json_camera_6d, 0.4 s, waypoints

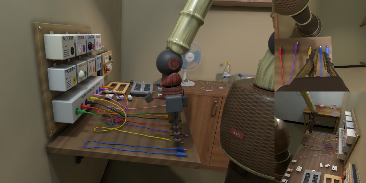R 143 171 653, 15 94 29, -11 31 -95, 18. Base. Camera 405, 4 -95 -31
{"arm": {"position": [0.143, 0.171, 0.653], "rotation": [0.982, -0.116, -0.147, -0.105, 0.306, -0.946], "gripper": 0.018}, "base": [0.000, 0.000, 0.000]}

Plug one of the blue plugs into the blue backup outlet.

{"arm": {"position": [0.142, 0.193, 0.660], "rotation": [0.983, -0.109, -0.146, -0.105, 0.312, -0.944], "gripper": 0.018}, "base": [0.000, 0.000, 0.000]}
